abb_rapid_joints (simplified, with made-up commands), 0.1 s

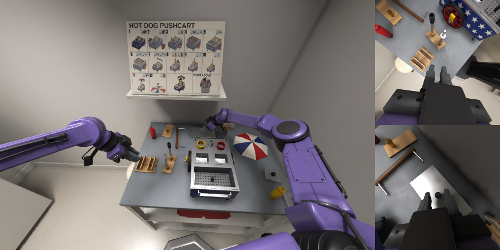R joints 96 35 51 57 136 42 117, 707 -253 48, 41 42 -81, 71 -70 -1, 35. L joints 130 54 53 118 -44 -65 -7, 462 134 203, 10 -39 -92, -97 -25 0, 17. Torso joints 754. Base. Head -12 43. Camera 132 -17 655, 71 -15 -68, -21 -98 0
T_ROB_R: MoveAbsJ [95.8,34.8,50.7,57.5,136.2,41.5,117.5], v10, fine, tool0;
T_ROB_R: g_MoveTo 34.8;
T_ROB_L: MoveAbsJ [129.6,54.0,53.3,117.8,-43.7,-65.2,-7.4], v10, fine, tool0;
T_ROB_L: g_MoveTo 16.9;
Set_torso [754.2];
Set_base [0.0,0.0,0.0];
Set_head [-12.0,43.0];

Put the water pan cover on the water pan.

T_ROB_R: MoveAbsJ [92.7,33.3,52.0,54.5,137.0,40.9,116.2], v150, fine, tool0;
T_ROB_L: MoveAbsJ [129.5,54.0,53.3,117.8,-43.7,-65.1,-7.5], v20, fine, tool0;
